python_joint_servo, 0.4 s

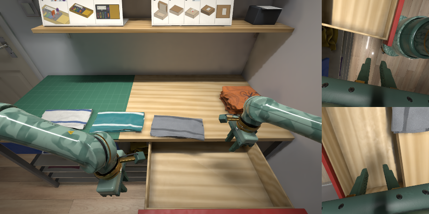R joints 69 57 -77 101 105 -94 -19, 464 -292 865, 0 10 -99, 100 0 0, 36. L joints 97 38 -119 134 89 -73 30, 309 121 876, -1 -13 -99, -100 0 1, 22. Torso joints 328. Base. Head 0 43. Camera 153 -2 1370, 73 0 -68, 0 -100 0
right.servo_j([1.196, 0.993, -1.336, 1.766, 1.835, -1.639, -0.328])
right.gripper.move(0.036)
left.servo_j([1.697, 0.671, -2.077, 2.334, 1.549, -1.276, 0.521])
left.gripper.move(0.022)
torso.move(0.328)
base.move(0.000, 0.000, 0.000)
head.move(0.001, 0.750)

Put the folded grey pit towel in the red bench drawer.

right.servo_j([1.196, 0.992, -1.336, 1.766, 1.835, -1.639, -0.326])
left.servo_j([1.698, 0.673, -2.078, 2.334, 1.549, -1.276, 0.520])
base.move(0.000, -0.028, 0.001)
head.move(0.002, 0.751)
